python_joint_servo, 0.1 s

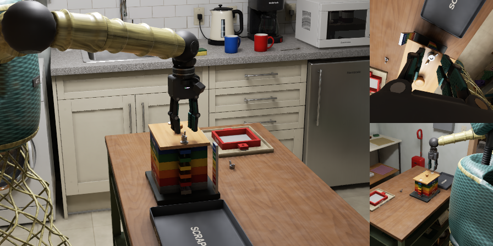R joints 116 46 61 108 105 76 -61, 715 -208 243, -1 -1 -100, -89 -45 1, 40. Torso joints 681. Base. Camera 900 -1758 771, -11 94 -32, 99 11 -2
arm.servo_j([2.028, 0.799, 1.064, 1.883, 1.828, 1.331, -1.072])
arm.gripper.move(0.040)
torso.move(0.681)
base.move(0.000, 0.000, 0.000)

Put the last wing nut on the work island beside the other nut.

arm.servo_j([2.029, 0.799, 1.062, 1.882, 1.829, 1.330, -1.056])
